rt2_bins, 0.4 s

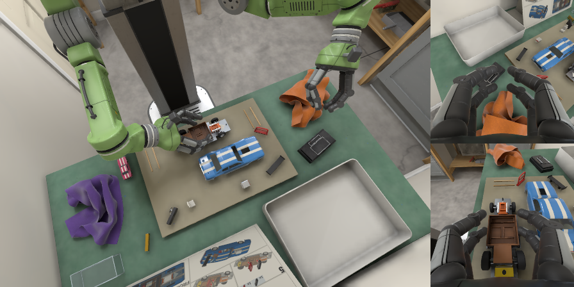R 449 8 68, -1 81 -58, 100 1 -1, 53, tips 18 -34 147, 18 34 147, -18 35 147, -18 -35 147. L 555 331 150, 61 -43 -67, -57 -82 0, 16, tips 18 16 147, 18 -16 146, -18 -16 146, -18 16 146. Base. Camera 709 -37 643, -33 11 -94, 40 91 -3

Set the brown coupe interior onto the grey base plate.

0 128 128 125 128 128 128 132 128 123 128 128 133 128 128 132 129 128 124 128 128 128 128 128 128 128 223 128 128 128 128 128 128 128 128 128 128 128 128 128 128 128
